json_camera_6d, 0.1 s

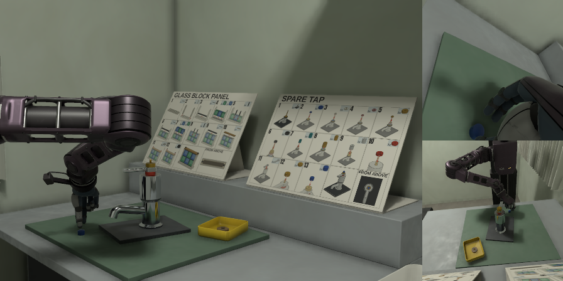R -337 208 1261, -1 99 11, -19 -11 98, 26, tips 13 19 104, 20 58 106, 5 59 105, -8 34 56, -18 33 50. Camera 1202, 1 -99 -11
{"arm": {"position": [-0.337, 0.208, 1.261], "rotation": [-0.982, 0.014, -0.190, -0.190, -0.111, 0.975], "gripper": 0.026, "thumb": [0.013, 0.019, 0.104], "index": [0.020, 0.058, 0.106], "middle": [0.005, 0.059, 0.105], "ring": [-0.008, 0.034, 0.056], "little": [-0.018, 0.033, 0.050]}}

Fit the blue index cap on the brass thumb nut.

{"arm": {"position": [-0.336, 0.210, 1.262], "rotation": [-0.982, 0.016, -0.189, -0.189, -0.112, 0.976], "gripper": 0.026, "thumb": [0.013, 0.019, 0.105], "index": [0.020, 0.058, 0.106], "middle": [0.005, 0.059, 0.106], "ring": [-0.008, 0.034, 0.056], "little": [-0.018, 0.033, 0.050]}}
